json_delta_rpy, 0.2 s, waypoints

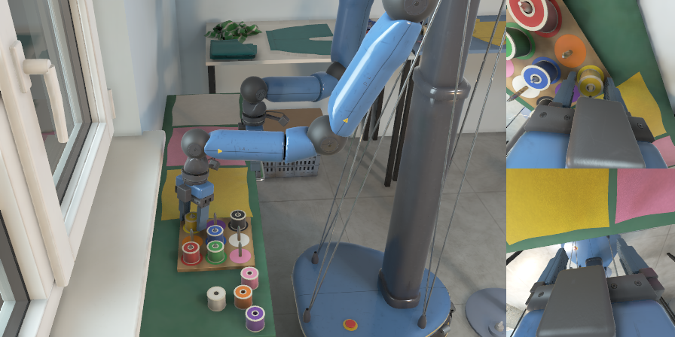R 386 -52 816, 0 0 -100, 0 -100 0, 94. L 565 197 785, 10 10 -99, 70 -71 0, 54. Base. Camera 480 1312 1682, -5 -83 -55, -100 7 0

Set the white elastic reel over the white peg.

{"right": {"position": {"x": -0.2, "y": 0.0, "z": 0.5}}, "left": {"position": {"x": 0.4, "y": -0.1, "z": 0.6}, "rotation": {"roll": 0.1, "pitch": 0.0, "yaw": 0.0}}, "base": {"forward": 0.0, "left": -0.1, "turn_left": 0.0}}
